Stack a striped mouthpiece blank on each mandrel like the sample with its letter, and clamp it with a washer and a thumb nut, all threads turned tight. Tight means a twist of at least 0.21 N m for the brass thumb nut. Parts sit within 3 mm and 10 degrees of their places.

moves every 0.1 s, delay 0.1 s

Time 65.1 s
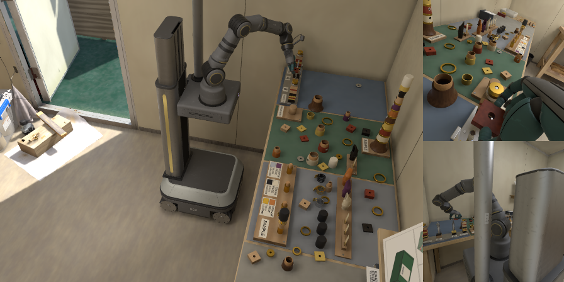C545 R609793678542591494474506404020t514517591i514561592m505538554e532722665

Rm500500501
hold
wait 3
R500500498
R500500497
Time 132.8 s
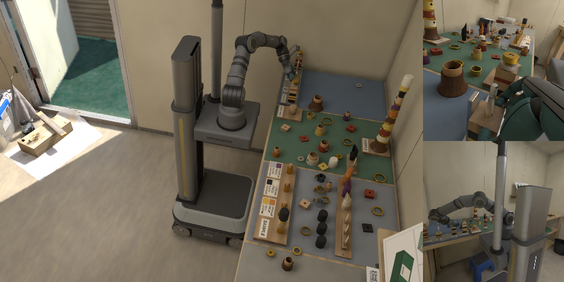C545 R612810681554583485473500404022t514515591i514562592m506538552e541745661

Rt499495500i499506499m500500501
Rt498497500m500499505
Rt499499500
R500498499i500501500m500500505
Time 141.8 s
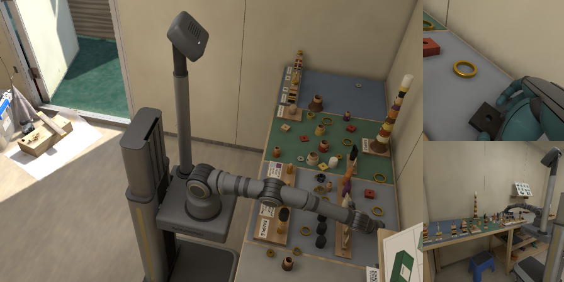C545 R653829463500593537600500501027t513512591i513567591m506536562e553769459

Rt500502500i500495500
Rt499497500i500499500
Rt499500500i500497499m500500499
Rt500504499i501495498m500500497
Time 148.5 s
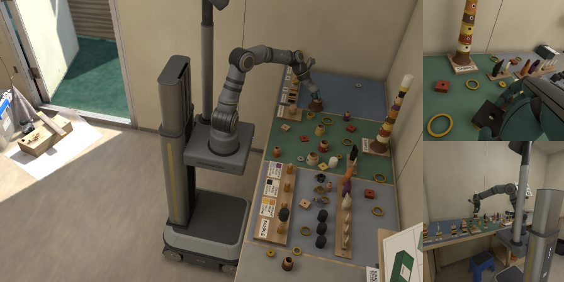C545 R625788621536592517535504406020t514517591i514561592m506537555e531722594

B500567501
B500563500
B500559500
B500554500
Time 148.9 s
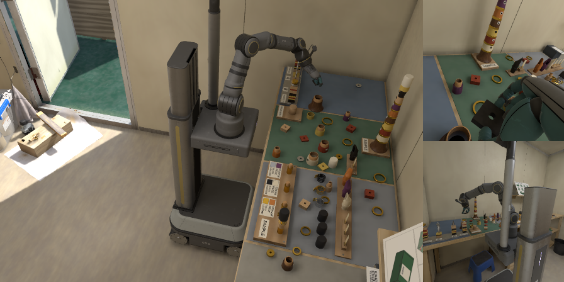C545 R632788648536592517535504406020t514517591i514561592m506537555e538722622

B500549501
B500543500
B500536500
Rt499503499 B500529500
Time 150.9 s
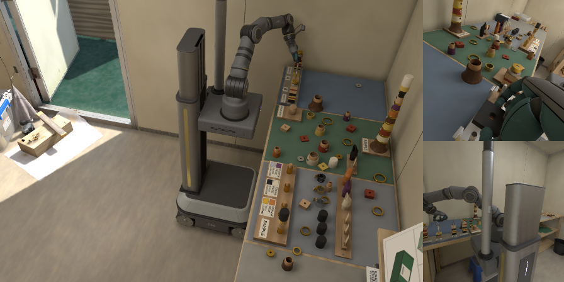C545 R616792703542591498483506402020t513517590i514561591m506537554e547737673

R501500499m500500501
hold
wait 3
R501499500
hold
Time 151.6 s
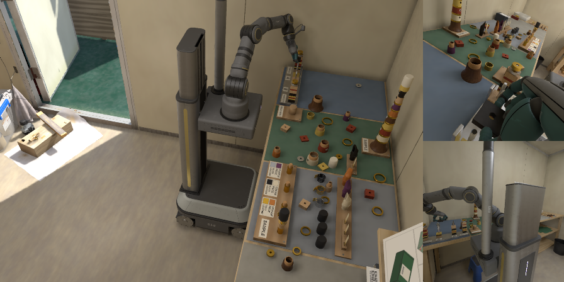C545 R616793704542591498484506402020t513517590i514561592m506537554e547737673

hold
hold
R504499503501501499500
R507499507501502499500
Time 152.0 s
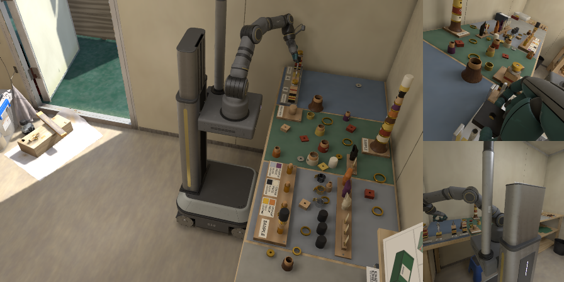C545 R616792704542591498483506402020t513517590i514561592m506537554e547738673

R509501509500502499500
R508503508500502499500
R505505505
R502506502
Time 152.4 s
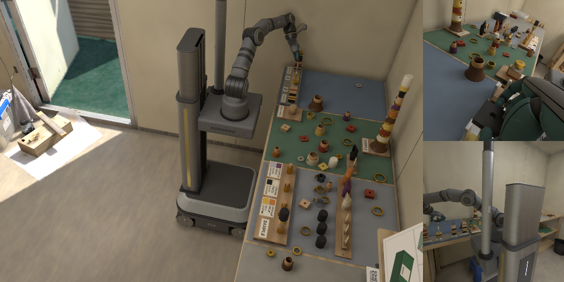C545 R619793707543590498481507402020t513517590i514561592m506537554e550742676

R501508500
R500511499
R500514499
R500514498
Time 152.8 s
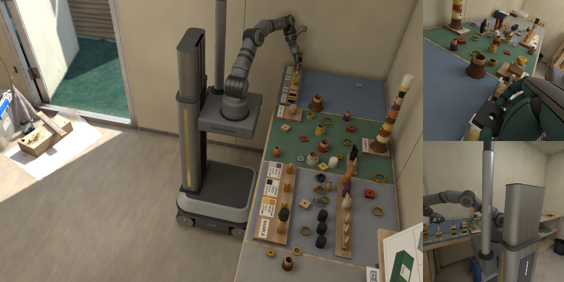C545 R620797708543590498481507402020t513517590i514561592m506537554e551744677

R500510498
hold
hold
hold
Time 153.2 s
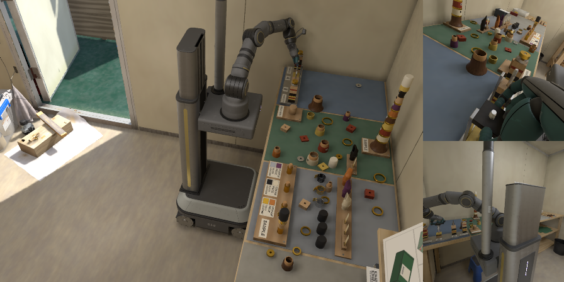C545 R619800708543590498481507402020t513517590i514561592m506537554e551744677

R500506499501500502500
R500514499501500504500
R501526499
R500535499t501503499
R500536499500500501500
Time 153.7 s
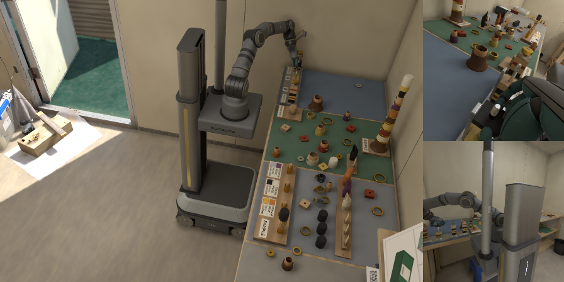C545 R619805708540592498481507402020t513517590i514561592m506537554e552746678

R500531499t501502499i501496499
R501521499t499501500i500499500
R500513499t499500500i500501500
R500506499t499498500i500501500
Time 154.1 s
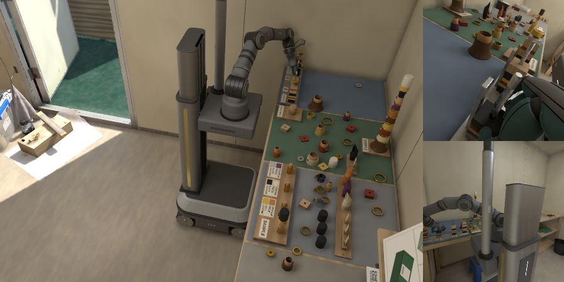C545 R619817708540592498480506402020t514517590i514562592m506537554e553750680

Ri500502500
Rt500497500i500502500
Rt498495500i499505500m500500501
Rm500499504
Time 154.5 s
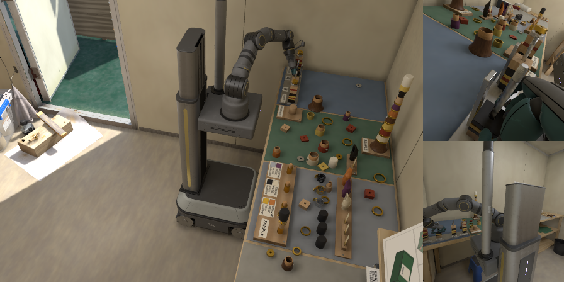C545 R619818708539592498480506402024t513515591i514564592m506537554e553751680

Rt500498500m500500505
R500497499m500500505
R500486499m500500504
R500473499
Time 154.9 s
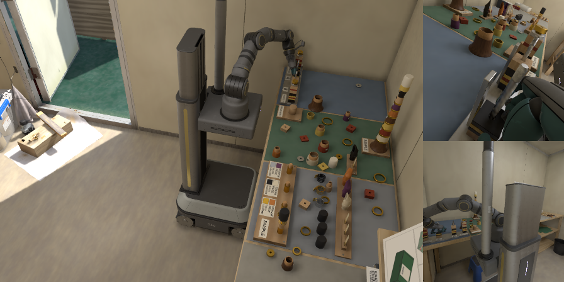C545 R619818708539592498480507402029t512511591i513568592m506537559e553750680

R500457498m500500502
R500447496500501500500
R500441487500504500500
R500442475500508501500
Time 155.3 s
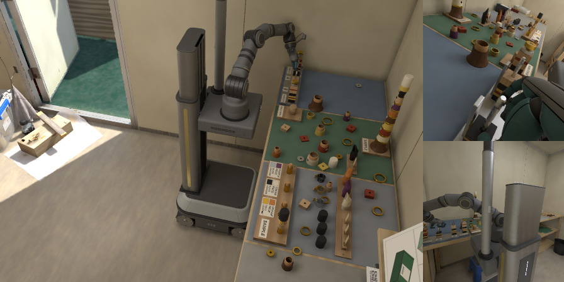C545 R619805707539592498480507402029t513511591i513568592m506537562e552746677

R499451457500513502500
R498464442499517502500
R497479431499521502500
R496492425499523503500
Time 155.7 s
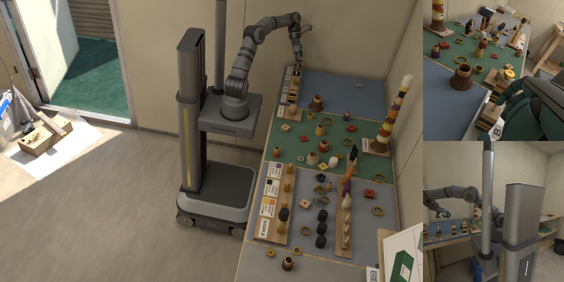C545 R619787694537592493467506406029t513511591i513568592m506537562e550735670

R496503423500524503500
R496509423500524503500
R497515423500523503500
R497518424500523503500
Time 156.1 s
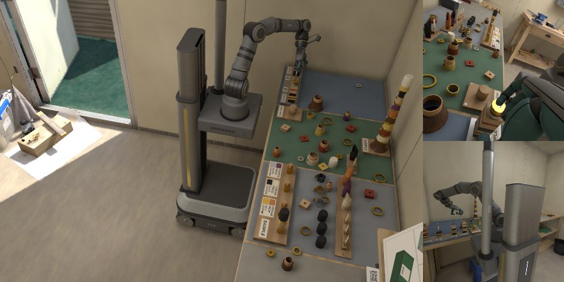C545 R617786666531594483441505420029t513511591i513568592m506537562e549727659

R496522425500523503500
R496524426501523503500
R496527427501522502500
R497529428501522502500
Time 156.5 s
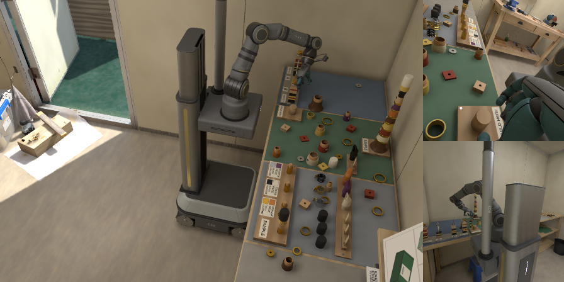C545 R615794639521595476420503440029t513511591i513568592m506537562e552724652

R497531430501521502500
R497533431501521502500
R497536433502520501500
R497537438502519501500
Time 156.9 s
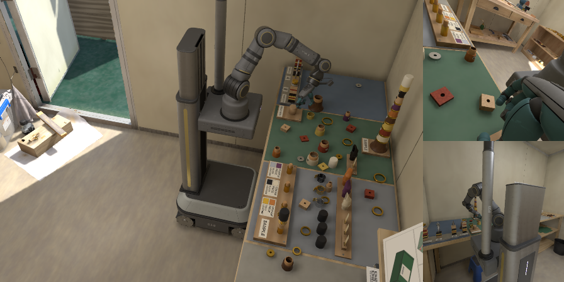C545 R613805613511596473407501465029t513511591i513568592m506537562e562728649

R497535451501515501500
R498529466500510501500
R499518482500505500500
hold
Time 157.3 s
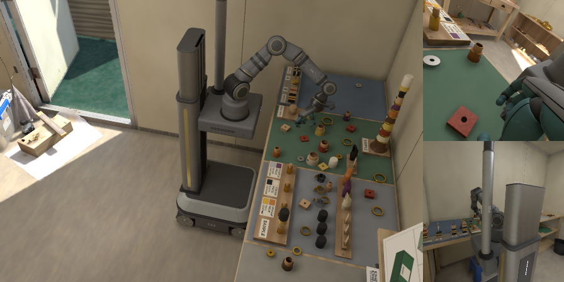C545 R612818594504596473401500484029t513511591i513568592m506537562e575736644

hold
R500500500
hold
hold
hold
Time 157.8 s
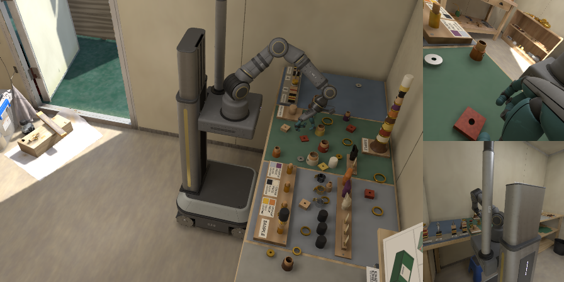C545 R612820592504596473401500486029t513511591i513568592m506537562e576737643

hold
R500500500
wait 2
R500511494
R500522488
R500527487
R501523491t501503500i501497500
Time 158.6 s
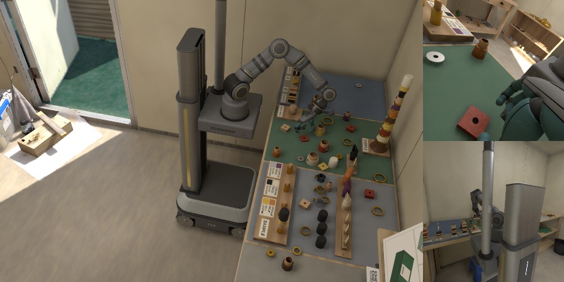C545 R612824591504596473401500486029t513511591i513568592m506537562e578739643

R501515496t501505500i501495500
R500507498t501505500i501495500
Ri500495500
Ri500495500
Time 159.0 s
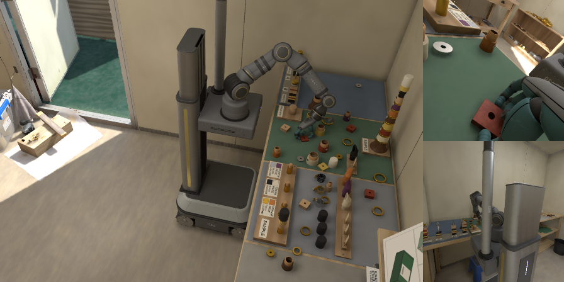C545 R612830588504596473401500486023t514515591i514564592m506537562e581743642

Rt500502500i500495500
Rt499499499i500498499
Rt500502499i501496498m500500498
R501499499t500506499i501494498m500500497
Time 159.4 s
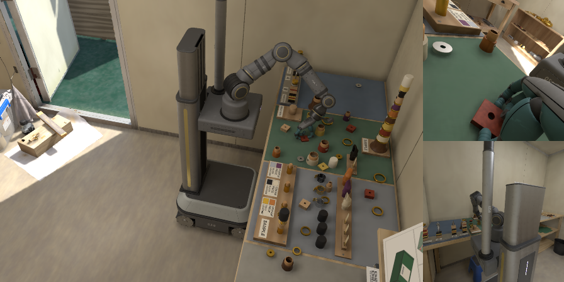C545 R612830588504596473401500486022t514515590i514561591m506537562e581742642

R500487500i501494498
R500473502500499500500i501494499m500500497
R499459512500495500500t500503499i500496499
R499451525500490499500m500500497
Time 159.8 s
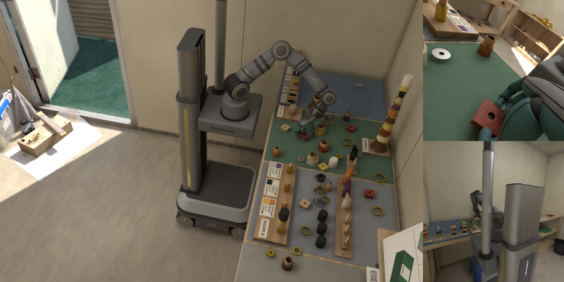C545 R612824589504596473401500485020t514516591i514560591m506537559e579740642

R497450541500484499500t500503499
R497454554500479499500t500504499i501494499m500500497
R496460563499476499500t500505499
R496465567499475499500i501493498m500500498
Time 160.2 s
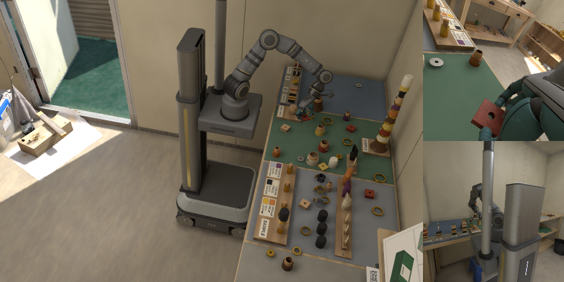C545 R612807605512596474407502464020t514517591i514561592m506537555e565728646

R496469569500474499500t500506498i501492497m500501498
R497473570500473499500t500507498i501491497
R497476572500472499500
R497479573500472499500
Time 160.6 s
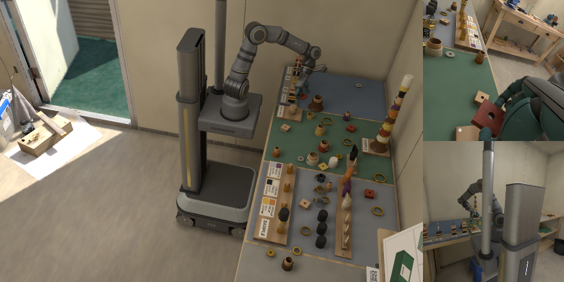C545 R611795631522595479424503435020t514517591i514560592m506538553e549721646

R497483574501472498500t501507498
R496486573501472498500
R496492572502473499500
R497498567501474499500
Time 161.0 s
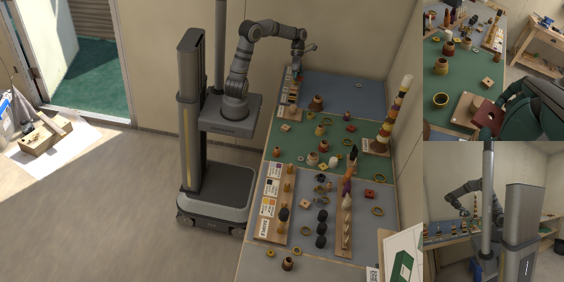C545 R610789659530595489452505412020t514517591i514560592m506538553e543720649

R498507551501480499500
R499513533501486499500
R499511516
Rt500505498i501494498
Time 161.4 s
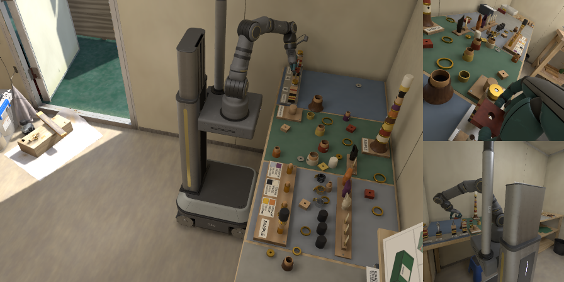C545 R609792677532595497474506404020t514517591i514560592m506538553e542722655

Rt500503499i501496499
Rm500500501
hold
hold
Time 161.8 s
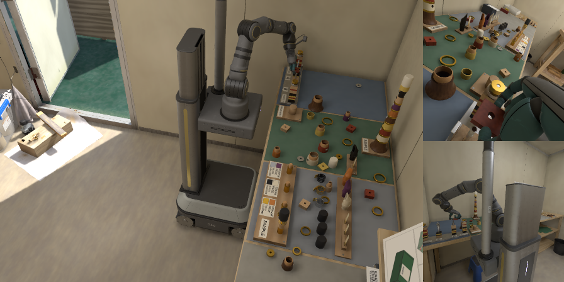C545 R609793678532595498475506403020t514517591i514561592m506538554e542723656

hold
R501500498
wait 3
R503499502500499500500
R506500505500499499500
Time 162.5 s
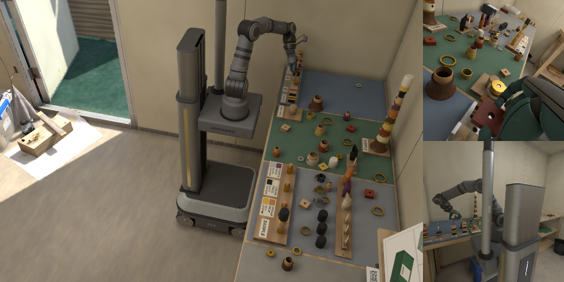C545 R609793678532595498475506403020t514517591i514561592m506538554e542723656

R508502508499499498500e500506511
R507504507499499498500e500507511
R505505504
R503506501
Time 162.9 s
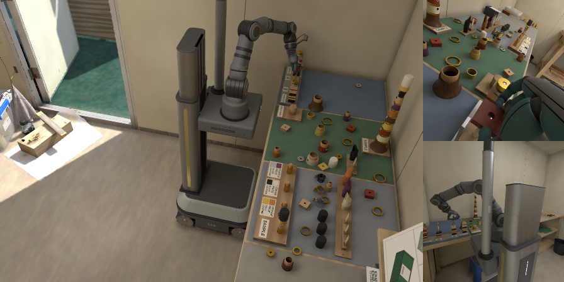C545 R612794681534594497476506403020t514517591i514561592m506538554e543725659

R501508499
R500510499
R500513499
R500515498
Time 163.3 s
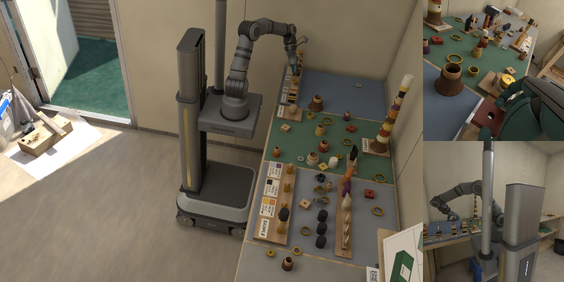C545 R612797681535594497477506403020t514517591i514561592m506538554e543726660

R500511498
Rt499503499m500499501
Rt499504498i500494498m500499500
Rt500505498m500500499
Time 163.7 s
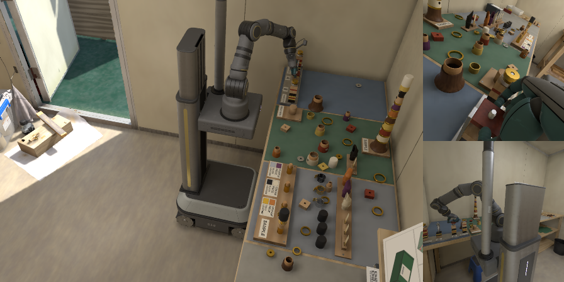C545 R612800681535594497477506403020t514517591i514561592m506537554e544727662

Rt500506498i501493498
Rt500507498i501492497
R500502499500499500500
R500504499
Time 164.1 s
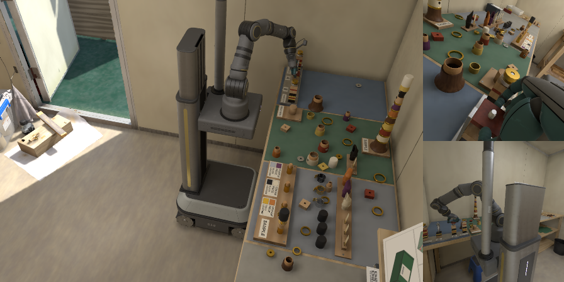C545 R612800681534594497477506403020t514517591i514560591m506538553e544727662

R500506499500498500500
R500506499t500505498i501494498m500500499
R500507499t500502499i501496499
R500505499m500500501
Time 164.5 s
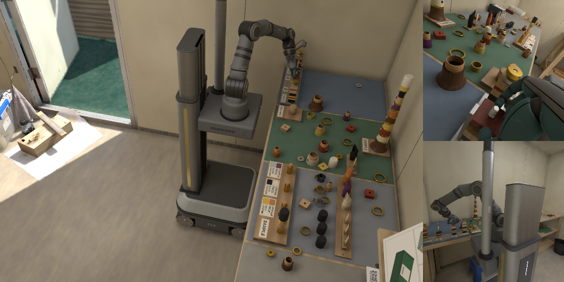C545 R612803681535594498479505402020t514517591i514560591m506538553e544727662

R500503499t499503499
Ri500496499
hold
hold
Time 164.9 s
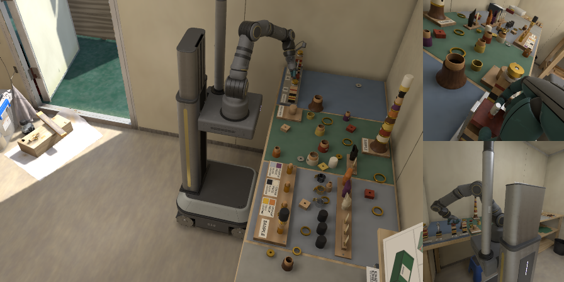C545 R612804681535594498478505402020t514517591i514561592m506538554e544727663

R501507499498501503500t500501499i501498499
R501514500495502505500t500501500i501500500
R501513500496502505500t500499500i500501500
Rt500498500i500501500
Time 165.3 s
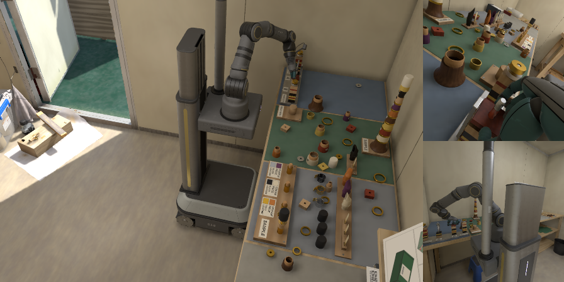C545 R612807681531595493477501403021t514516591i514562592m506538554e545729665

R500501498500500501500t500497500i500502500
R500500499t499497500i499502500
Rt498495500i499505500m500499503
Rt498497500m500500505
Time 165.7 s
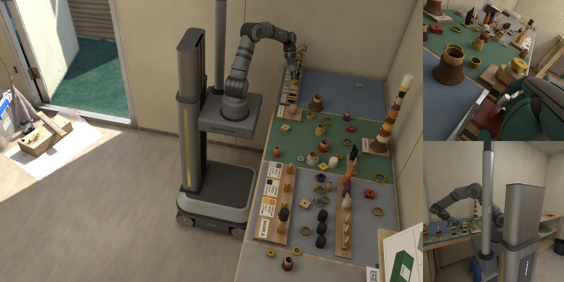C545 R612808681529595493477500403025t514513591i514564592m506538554e547731666

Rt500499500m500500505
R501494499m500500505
R501482498
R503470495500501499500
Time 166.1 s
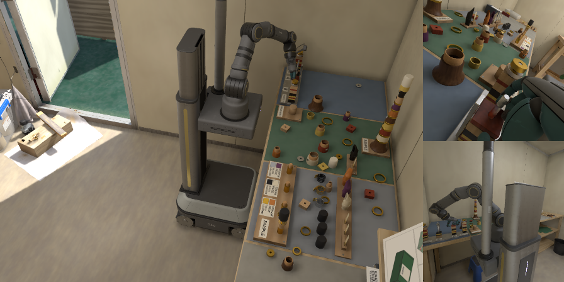C545 R612807681529595493477500403029t513511591i513568592m506537560e546731666

R507461490500503498500m500500501
R515461481499505498500
R526466468499506498500
R535477457499507497500
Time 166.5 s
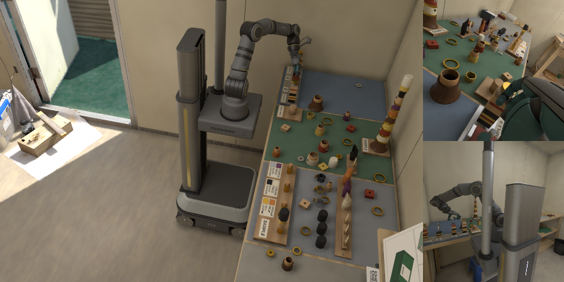C545 R616794677531595491473500404029t513511591i513568592m506537562e546727662

R541489448499507496500
R543500444499507496500
R544507443499506497500
R544512443499506497500
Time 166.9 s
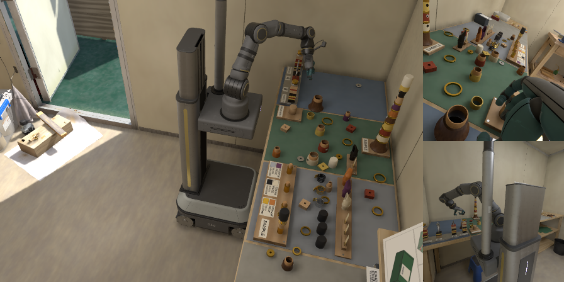C545 R630790658534593487464500407029t513511591i513568592m506537562e551727658

R544516445499506497500
R543520445499506497500
R543523446499505497500
R542525446498505496500
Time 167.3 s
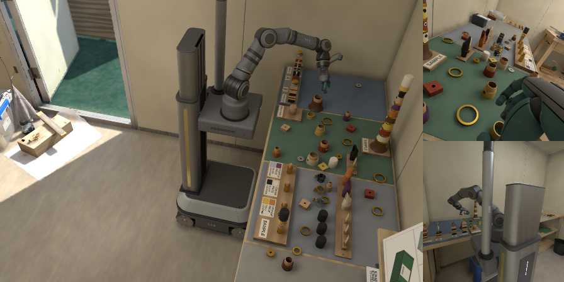C545 R646796638535592483457500410029t513511591i513568592m506537562e562733658

R542528448498506496500
R540531450499506496500
R538534452499506497500
R533533458499506497500
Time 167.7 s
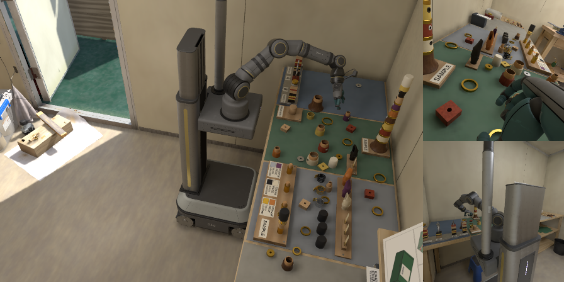C545 R661807619537590478450500413029t513511591i513568592m506537562e577744654

R524531469499506497500
R515524482499504497500
R507513492
hold
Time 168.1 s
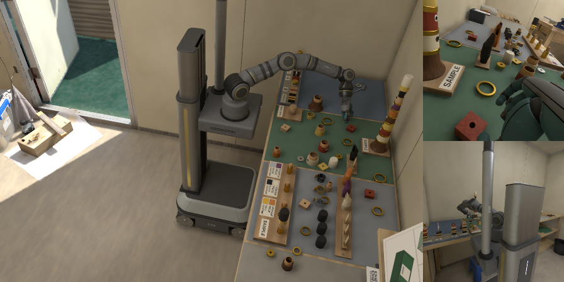C545 R669817608538589474444500417029t513511591i513568592m506537562e588758647

R500500499500500499500
hold
hold
R504511496
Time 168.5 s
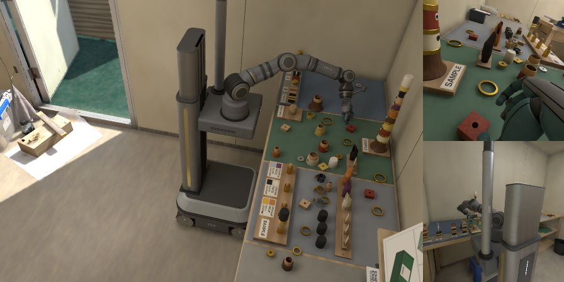C545 R670817608539588474444500417029t513511591i513568592m506537562e588759647

R508522492
R509527492
R507523494t500503500i500497500
R503515497t500506500i500495500
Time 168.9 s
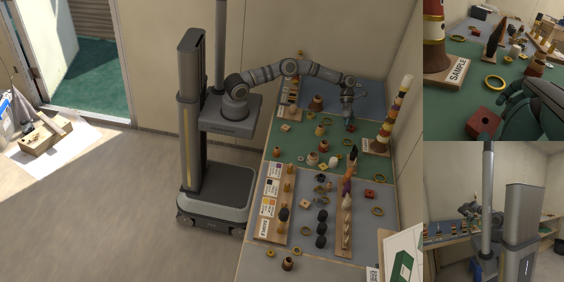C545 R672825606539588474444500417029t513511591i513568592m506537562e590765644

R501508498t501505500i501495500
Ri501495500
Ri501495500
Rt499499499i500498499
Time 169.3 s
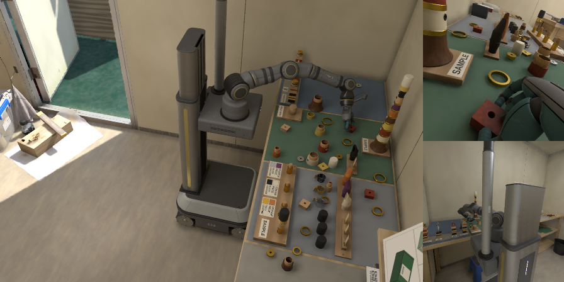C545 R673828605539588474444500417021t514516591i514562592m506537562e591768643

Rt499502499i500496498m500500498
Rt500506498i501494497m500500497
hold
Rt501507499i501493499m500500497
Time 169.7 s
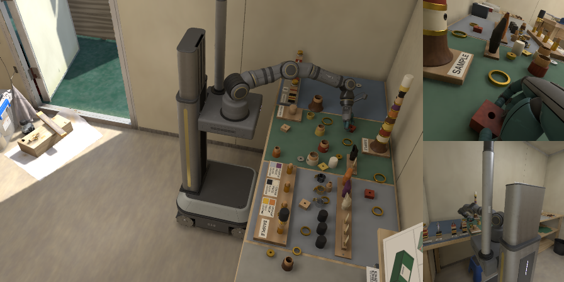C545 R673828605539588474444500417020t513516590i514561591m506537560e591768643

Rt501504500i501495500
R499499500t500503500i500496500m500500497
hold
Rt500503499m500500498
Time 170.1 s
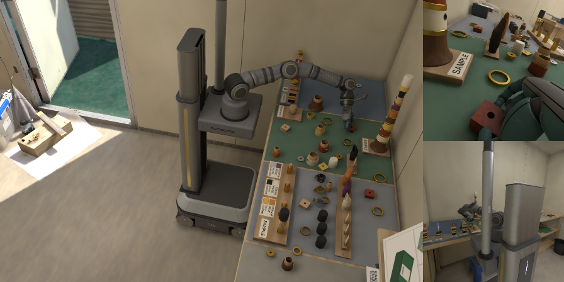C545 R673828605539588474444500417020t513516591i514561592m506537557e591768643

hold
R500500499500501500500
hold
R499493499
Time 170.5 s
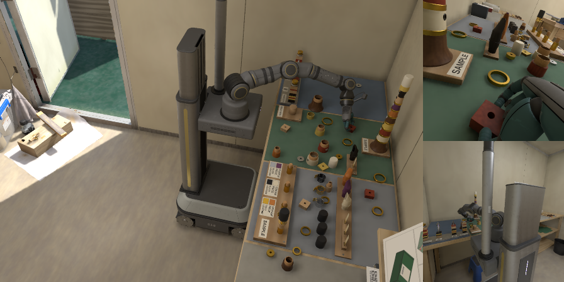C545 R673828605539588474444500417020t513516591i514561592m506537555e591768643

R499482499
R497470504500499500500
R492461513500498500500
R484459526500496500500
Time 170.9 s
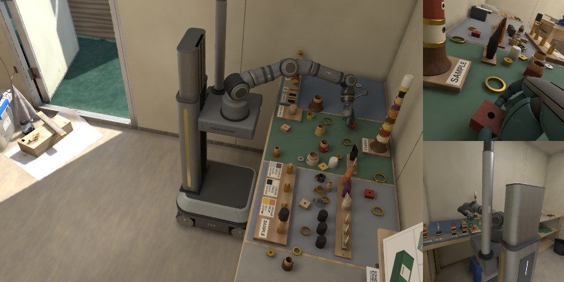C545 R672821606539588474444500417020t513516591i514561592m506537555e591765644

R475460540500495499500
R469465550501494500500t501504499i501495498m500500499
R466470555501493500500i501494498
R465475557501493500500t500505498i501493497m500501498
